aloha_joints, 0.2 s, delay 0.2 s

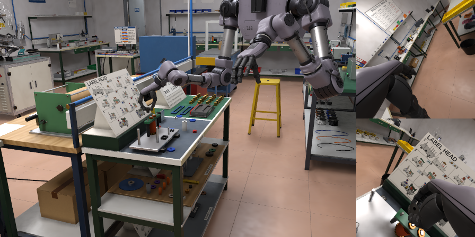R joints 5 1 96 -28 -75 49, 491 -357 981, 3 -3 -100, 68 -74 4, 20, tips 15 29 124, 22 65 125, 5 63 125, -12 43 56, -28 40 51. L joints 14 27 138 -160 104 -171, 438 231 1196, 13 16 -98, -99 11 -12, 96, tips 15 12 123, 26 -105 124, 5 -106 125, -16 -106 122, -40 -102 103. Torso joints 627. Base. Camera 1345 1000 1424, -58 -76 -30, -79 62 -2
[0.242, 0.465, 2.403, -2.797, 1.818, -2.993, 1.00, 0.015, 0.012, 0.123, 0.026, -0.105, 0.124, 0.005, -0.106, 0.125, -0.016, -0.106, 0.122, -0.040, -0.102, 0.103, 0.089, 0.021, 1.684, -0.482, -1.304, 0.847, 0.21, 0.015, 0.029, 0.124, 0.022, 0.065, 0.125, 0.005, 0.063, 0.125, -0.012, 0.043, 0.056, -0.028, 0.040, 0.051, 0.627, 0.000, 0.000, 0.000]

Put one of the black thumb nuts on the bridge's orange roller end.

[0.243, 0.464, 2.403, -2.798, 1.818, -2.994, 1.00, 0.015, 0.012, 0.123, 0.026, -0.105, 0.124, 0.005, -0.106, 0.125, -0.016, -0.106, 0.122, -0.040, -0.102, 0.103, 0.073, 0.033, 1.679, -0.473, -1.286, 0.859, 0.05, 0.017, 0.050, 0.117, 0.021, 0.052, 0.121, 0.005, 0.054, 0.121, -0.012, 0.042, 0.056, -0.027, 0.039, 0.051, 0.627, 0.000, 0.000, 0.000]
